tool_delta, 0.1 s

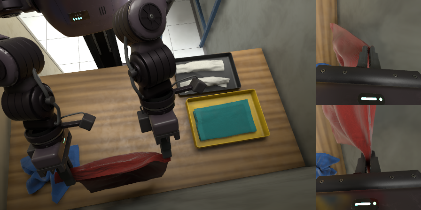R -186 535 5, 16 77 -62, 19 -64 -74, 7. L 35 498 63, 16 77 -62, 19 -64 -74, 4. Base. Camera 1012, 3 94 33, 100 -3 0

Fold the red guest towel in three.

R500501500499500499493 L500502500499499500496 B500500500
